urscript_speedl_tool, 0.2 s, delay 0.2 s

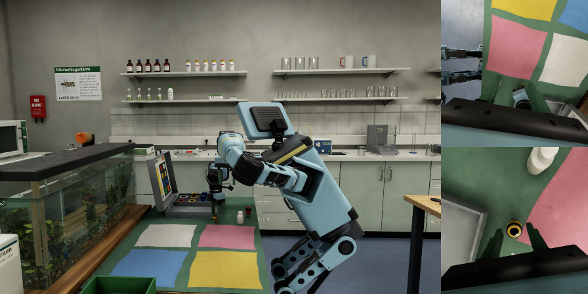R -28 529 1445, 0 100 -1, 52 -1 -85, 49. L 28 325 1314, -1 100 1, -100 -1 9, 55. Base. Camera 579, 0 12 99, 100 1 0

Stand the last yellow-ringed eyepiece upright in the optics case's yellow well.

speedl(in_tool([-0.002, -0.001, 0.009, 0.00, 0.00, 0.00]), a=5) # right
rq_move(141) # right
speedl(in_tool([0.000, 0.000, 0.000, 0.00, 0.00, 0.00]), a=5) # left
rq_move(127) # left
set_base([0.000, 0.000, 0.00])
